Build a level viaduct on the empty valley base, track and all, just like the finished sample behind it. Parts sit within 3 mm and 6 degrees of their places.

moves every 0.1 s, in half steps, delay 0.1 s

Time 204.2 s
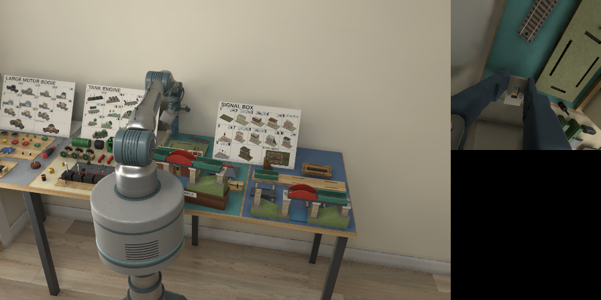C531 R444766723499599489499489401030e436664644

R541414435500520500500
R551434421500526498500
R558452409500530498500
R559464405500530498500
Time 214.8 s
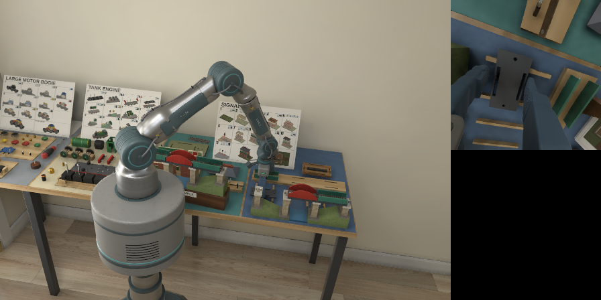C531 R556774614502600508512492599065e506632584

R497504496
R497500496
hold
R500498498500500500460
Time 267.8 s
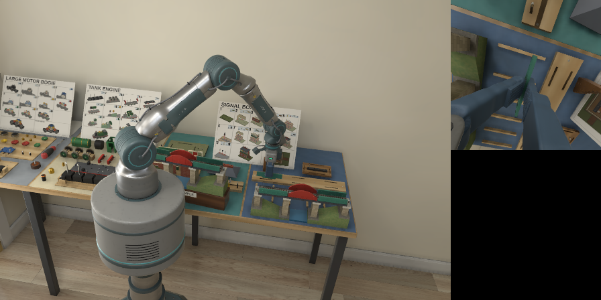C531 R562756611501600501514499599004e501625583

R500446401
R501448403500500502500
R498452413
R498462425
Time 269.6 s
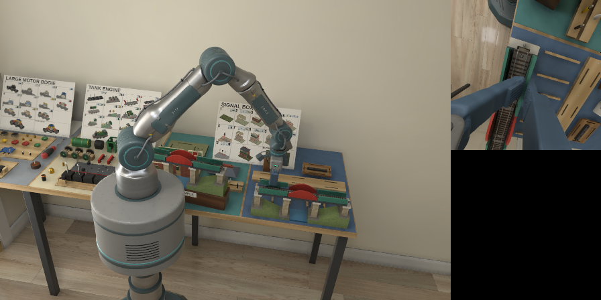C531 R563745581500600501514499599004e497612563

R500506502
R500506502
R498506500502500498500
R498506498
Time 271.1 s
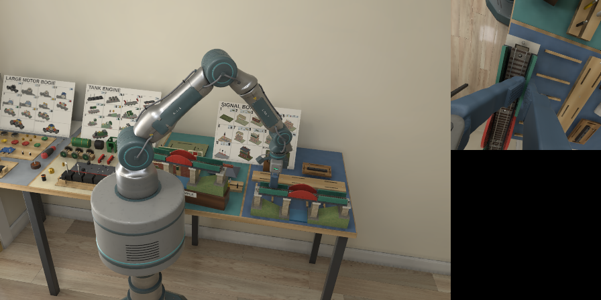C531 R563748581501600503514497599004e499614564

R498498498500500500509
hold
hold
hold
hold
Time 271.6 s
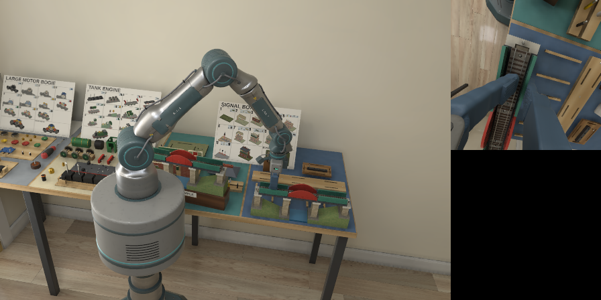C531 R563748581501600502514497599015e499614564

R496494503
R497488505
R498470502
R497450496500500500509
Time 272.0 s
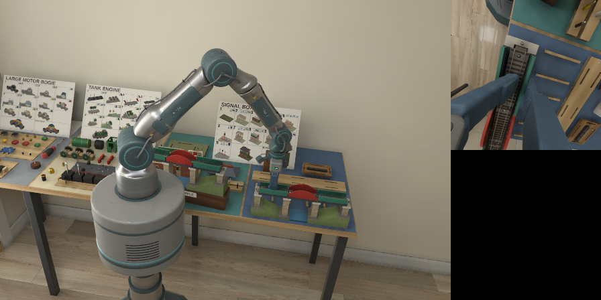C531 R563747582501600502514498599015e499614564

R490430486
R481420473500500500518
R478414467
R478416467500500500505
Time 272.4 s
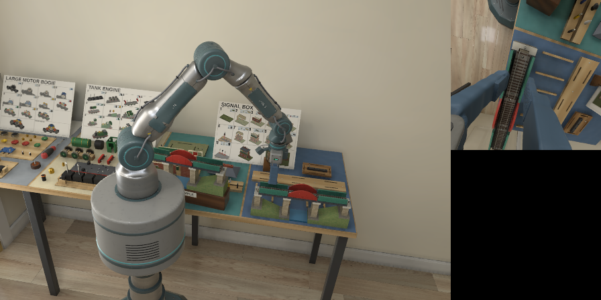C531 R561734579501600502514498599033e491606561

R481430471
R484444476
R489464486
R495482493
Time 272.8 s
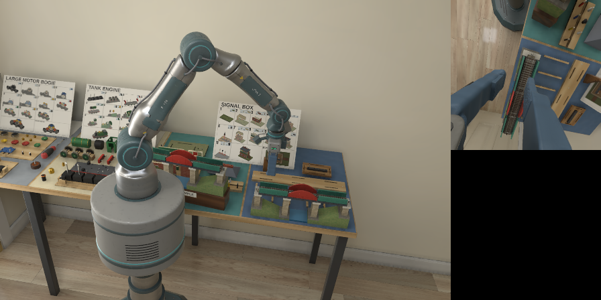C531 R557720573501600503514497599038e481598556

R497492496
R497492496500500500503
R495492497
R495494497
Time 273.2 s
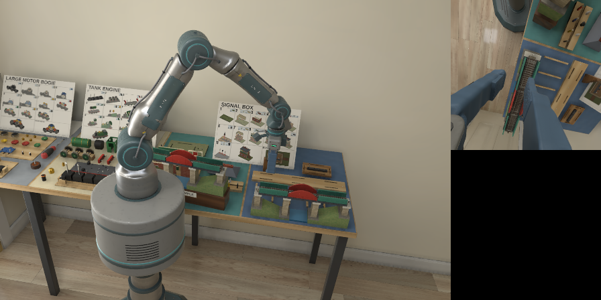C531 R557717572501600502514497599038e479597555

hold
R500496498500500500503
R500498498500500500503
R498498498
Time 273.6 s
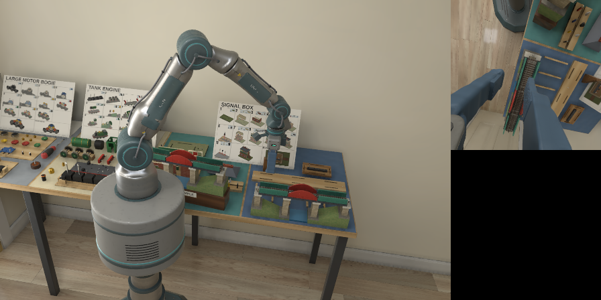C531 R556716572501600502514497599041e479597555

hold
hold
hold
hold
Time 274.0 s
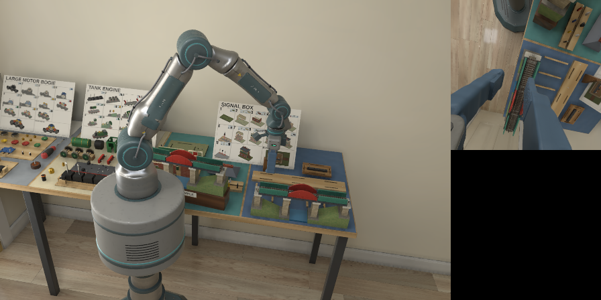C531 R556716572501600502514497599041e479597555

hold
hold
hold
hold
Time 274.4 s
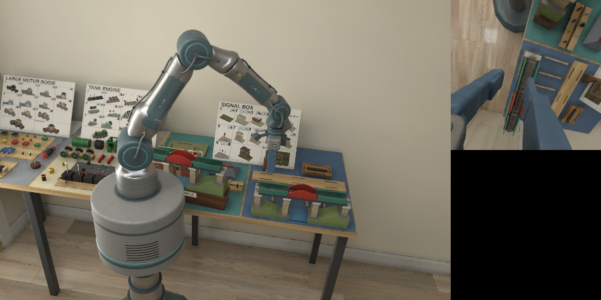C531 R556716572501600502514497599041e479597555

done
